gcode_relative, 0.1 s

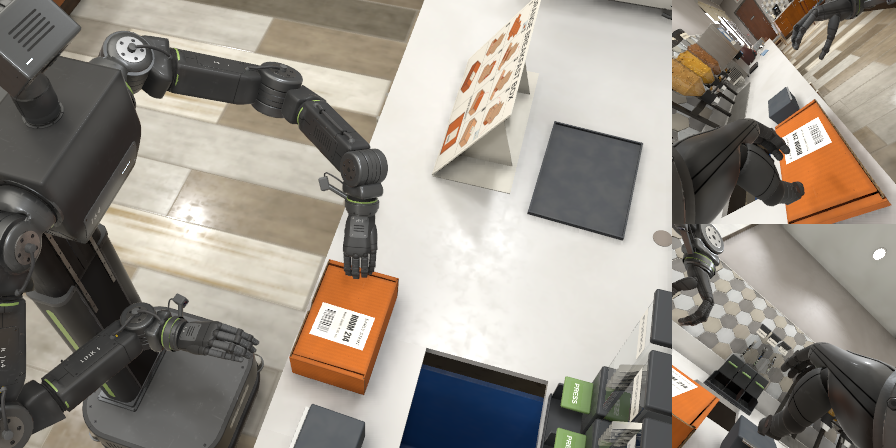R 431 -156 1071, 86 5 -51, 52 -1 86, 62, tips 12 2 104, 18 77 106, 3 76 105, -11 77 102, -23 78 91. L 566 85 1069, 1 0 -100, -20 98 -1, 37, tips 13 -14 104, 18 -64 105, 4 -64 106, -11 -64 102, -23 -66 92. Base. Camera 815 -641 2323, -20 53 -83, 95 32 -3

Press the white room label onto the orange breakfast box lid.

T2 G91 G1 X-7.9 Y17.9 Z7.6 A0.0 B0.0 C0.0 S37.8
